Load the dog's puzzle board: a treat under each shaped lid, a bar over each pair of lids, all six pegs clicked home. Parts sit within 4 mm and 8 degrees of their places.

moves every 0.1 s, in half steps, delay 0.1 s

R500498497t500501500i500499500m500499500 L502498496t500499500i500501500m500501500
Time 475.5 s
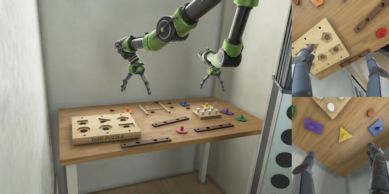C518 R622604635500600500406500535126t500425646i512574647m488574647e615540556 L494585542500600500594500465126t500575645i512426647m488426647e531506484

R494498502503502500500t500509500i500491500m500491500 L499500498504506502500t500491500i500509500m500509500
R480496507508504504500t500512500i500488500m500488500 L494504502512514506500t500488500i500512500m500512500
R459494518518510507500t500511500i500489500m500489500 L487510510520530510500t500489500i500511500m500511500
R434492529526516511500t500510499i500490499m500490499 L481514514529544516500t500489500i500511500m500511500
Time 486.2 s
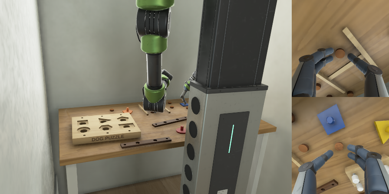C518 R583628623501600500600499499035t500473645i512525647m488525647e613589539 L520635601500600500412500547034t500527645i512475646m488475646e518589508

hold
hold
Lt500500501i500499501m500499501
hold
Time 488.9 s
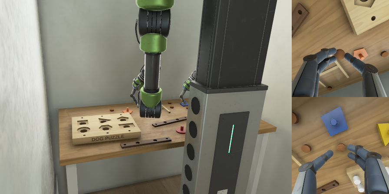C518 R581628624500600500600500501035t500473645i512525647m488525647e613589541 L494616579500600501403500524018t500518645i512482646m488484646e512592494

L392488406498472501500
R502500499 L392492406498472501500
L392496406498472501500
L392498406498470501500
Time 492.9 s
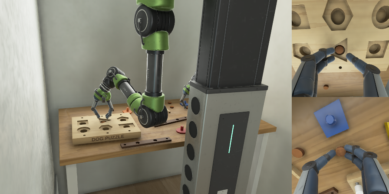C518 R581635624500600500600500501021t500480646i512518647m488517647e613589539 L450622542500600500401500483028t500523646i512477647m488478647e514593477

R500494497t500505498i500495498m500496498 L469436446500516500500t500501500
R499484496t500509497i500493497m500494497 L457448422500524500500
R494470492 L447468410500528500500
R484460482 L449484408500528500500
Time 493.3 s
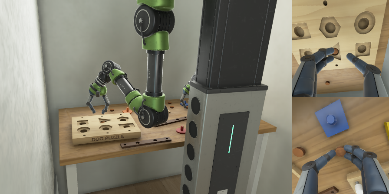C518 R581634623500600500600500501019t500480645i512517646m488516646e613589539 L444613533500600500400501493031t500524646i512476647m488476647e515593477

R461456462500498500500 L458500424498522501500
R441456442500496500500 L469508446498516501500
R421460422500494500500 L482514466
R410466410500494500500 L491514482
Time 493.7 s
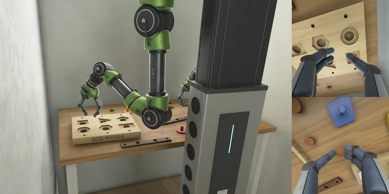C518 R575628617500600500600500502019t500480645i512517646m488516646e612590537 L438612522501600500400501505031t500524646i512476647m488476647e519592476

R404474405500494500500 L496510491501502502500
R402480403498494501500
R401484402498494501500
R401486402500494503500
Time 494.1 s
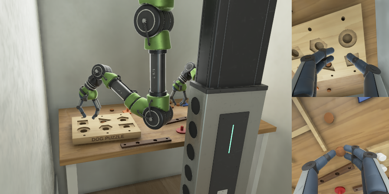C518 R559623602501600500600499506019t500480645i512517646m488516646e611591529 L437614520500600500400500506031t500524646i512476647m488476647e520592475

R403490400500494503500
R401490402500494503500
R400492400498494501500
R400494400498494501500
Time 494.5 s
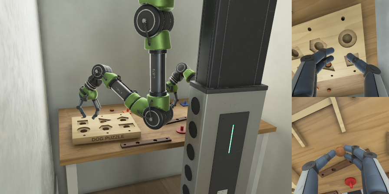C518 R543622587500600500600500509019t500480645i512517646m488516646e610592523 L437614520500600500400500506031t500524646i512476647m488476647e520592475

R400496400498494501500
R401496402500494503500
R401498402501492502500
R403498400
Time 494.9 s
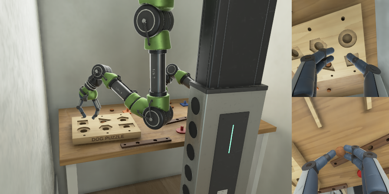C518 R526621571500600500599500512019t500480645i512517646m488516646e608592522 L437614520500600500400500506031t500524646i512476647m488476647e520592475

R402498399498494501500 L503498500
R400498400498494501500
R401500402498494501500
R401500402500494503500
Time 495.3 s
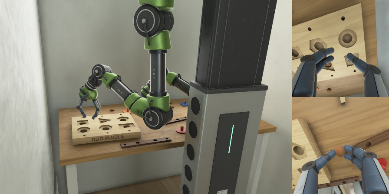C518 R509621555501600500599499516019t500480645i512517646m488516646e602591522 L437614520500600500400500506031t500524646i512476647m488476647e520592475

R403502400500494503500
R403504400500494503500
R406508405500494503500
R416514415498494501500
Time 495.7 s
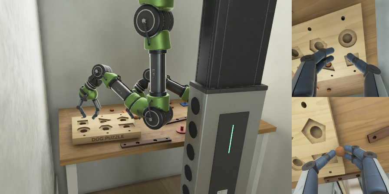C518 R493622539500600500598500519019t500480645i512517646m488516646e592589521 L437614520500600500400500506031t500524646i512476647m488476647e520592475

R440522437
R466528461
R486528481
R497522492
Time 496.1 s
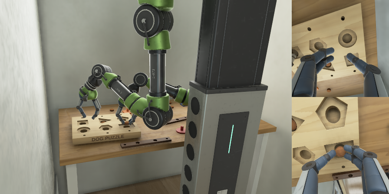C518 R483626529501600500598500521019t500480645i512517646m488516646e584587519 L437614520500600500400500506031t500524646i512476647m488476647e520592475

R500514497501500502500
R502508499
R502504499
hold
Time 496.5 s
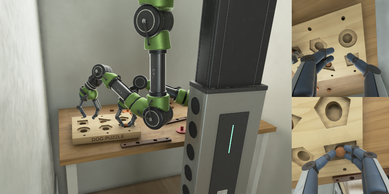C518 R483628529500600500598500521019t500480645i512517646m488516646e584587519 L437614520500600500400500506031t500524646i512476647m488476647e520592475

hold
hold
Rt500506498i500496499m500496499 Lt500502500i500498500m500498500
Rt500502500i500499500m500499500
R502494499t500499500i500501500m500501500
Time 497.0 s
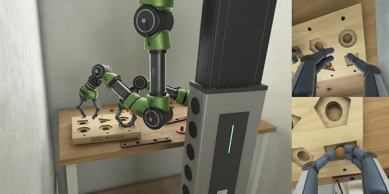C518 R483629529500600500598500521019t500480645i512517646m488516646e584587519 L437614520500600500400500506032t500525646i512476647m488476647e520592475

R502488499t500497500i500502500m500502500
R503480500t500496500i500503500m500503500 L506498501
R510468503i500503500m500503500 L517498512500502500500
R519456508i500504500m500505500 L531498524
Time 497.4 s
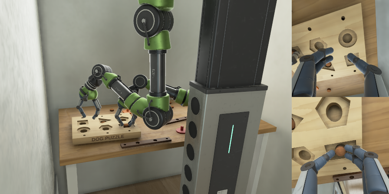C518 R483627529500600500598500521025t500477645i512519646m488518646e584587519 L437614521500600500400500506034t500526646i512475647m488474647e520592475

R546446521500502500500 L546498538500504500500
R571444534500504500500 L559500548500506500500
R598450547500508500500i500502500m500502500 L575500564500508500500
R612456556500508500500i500501500 L590500577500508500500
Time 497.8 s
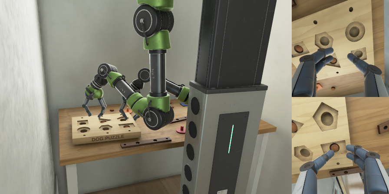C518 R490618533499600500598501520029t500476645i512522646m488522646e587588520 L444614527500600500400500509034t500526646i512475647m488474647e521592473

R621466562500510500500 L600498587500508500500
R624474562499510498500 L606500591502510499500
R627480563500510497500 L607500592502510499500
R628484564500510497500 L607500592502510499500
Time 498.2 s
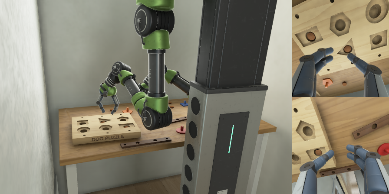C518 R509613543499600500599501515030t500476645i512523647m488523647e600591519 L460614541500600500401500514035t500526646i512475647m488474647e518592470

R628488564502510499500 L607500592502510499500
R628492564502510499500 L607502592502510499500
R628494564502510499500 L608502594500510497500
R628494564502510499500 L608502594500510497500
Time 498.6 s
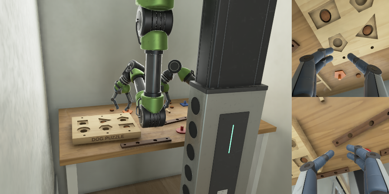C518 R530611553499600500600501509030t500476645i512523647m488523647e613593516 L477615556499600500402499519035t500526646i512475647m488474647e513593475

R628496564500510497500 L607502592500510497500
R628498564500508497500 L607504592502510499500
R627500563499508498500 L605504594500510500500
R627500563500510500500 L605506594502510499500
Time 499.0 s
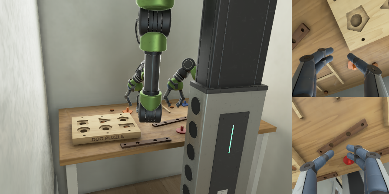C518 R550610564499600500600501504030t500476645i512523647m488523647e621593510 L494616572500600500403500525035t500526646i512475647m488474647e512593486

R628502564502510499500 L607506592502510499500
R626502565502510499500 L607506592502510499500
R624506562500510497500 L607508592500510497500
R617508560500510497500 L604508592500510497500
